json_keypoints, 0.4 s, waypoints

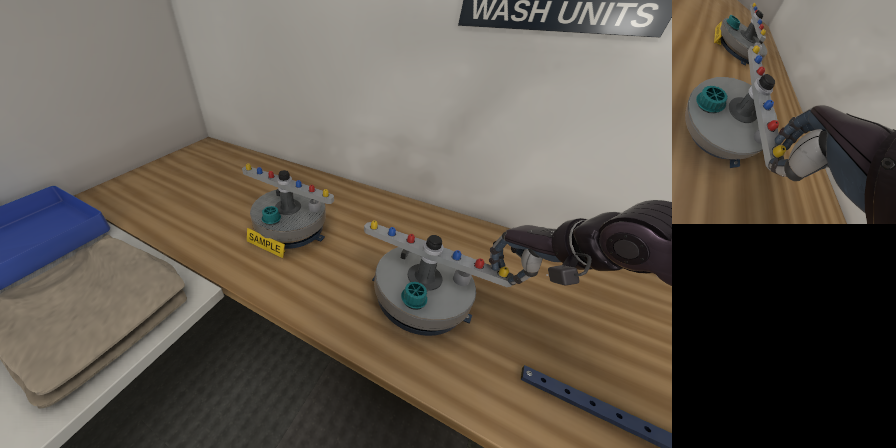R 565 -22 158, 6 6 -100, 64 77 8, 19, tips 12 23 104, 20 55 105, 5 55 105, -8 34 52, -18 33 47. Base. Camera 125 43 539, 66 40 -63, 52 -85 0
{"arm": {"points": [557.7, -28.7, 277.6, 552.4, -37.3, 156.4, 577.5, -7.0, 159.6], "thumb": [12.3, 23.2, 104.1], "index": [19.7, 55.1, 105.5], "middle": [5.4, 55.5, 105.1], "ring": [-8.1, 34.3, 52.5], "little": [-18.4, 32.9, 47.2]}, "base": [0.0, 0.0, 0.000]}

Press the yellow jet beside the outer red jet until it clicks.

{"arm": {"points": [557.3, -28.7, 284.5, 552.5, -36.8, 163.3, 576.8, -7.4, 166.4], "thumb": [12.2, 24.0, 104.3], "index": [19.7, 54.9, 105.4], "middle": [5.5, 54.9, 105.1], "ring": [-8.0, 34.2, 54.6], "little": [-17.7, 32.8, 49.5]}, "base": [0.2, 0.0, 0.000]}
